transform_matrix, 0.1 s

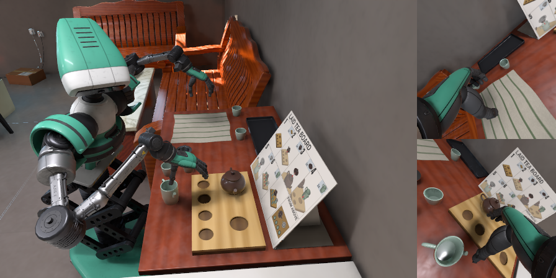R 473 -120 129, 0 1 -100, 81 59 1, 96, tips 15 -12 123, 21 106 124, 4 106 125, -13 107 122, -28 104 102. L 394 390 213, 0 0 -100, -97 -23 0, 74, tips 15 -2 124, 21 -91 125, 3 -91 125, -12 -92 122, -27 -91 108. Base. Camera 756 -861 803, -22 81 -55, 97 23 -4
right matrix: -0.587 0.809 0.002 0.473 0.809 0.587 0.012 -0.120 0.009 0.008 -1.000 0.129; gripper: 0.096; thumb: 0.015 -0.012 0.123; index: 0.021 0.106 0.124; middle: 0.004 0.106 0.125; ring: -0.013 0.107 0.122; little: -0.028 0.104 0.102
left matrix: 0.228 -0.974 0.002 0.394 -0.974 -0.228 0.004 0.390 -0.004 -0.002 -1.000 0.213; gripper: 0.074; thumb: 0.015 -0.002 0.124; index: 0.021 -0.091 0.125; middle: 0.003 -0.091 0.125; ring: -0.012 -0.092 0.122; little: -0.027 -0.091 0.108
base: 0.000 0.000 0.000

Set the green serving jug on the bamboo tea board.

right matrix: -0.587 0.810 -0.002 0.474 0.810 0.587 0.012 -0.120 0.011 0.005 -1.000 0.129
left matrix: 0.228 -0.974 0.001 0.395 -0.974 -0.228 0.004 0.390 -0.004 -0.001 -1.000 0.212; middle: 0.004 -0.091 0.125; little: -0.028 -0.094 0.107
base: -0.045 0.001 0.000
